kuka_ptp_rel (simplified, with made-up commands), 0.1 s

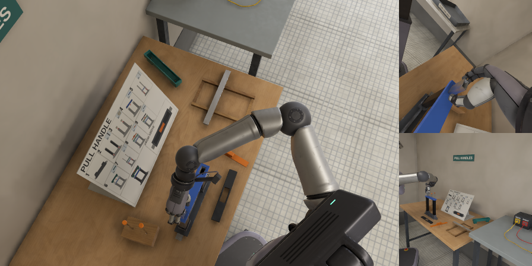R joints 103 26 76 106 -45 -54 -55, 344 105 253, -10 3 -99, -48 88 7, 43, tips 20 11 103, 17 67 105, 3 66 105, -8 34 55. Torso joints 782. Base. Camera 166 187 1349, 29 -23 -93, -60 -80 1

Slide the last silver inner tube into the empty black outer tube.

GRIP(42.0)
SET_thumb({thumb_x -0.6, thumb_y 1.7, thumb_z 0.5})
SET_index({index_x 0.2, index_y -3.6, index_z 1.1})
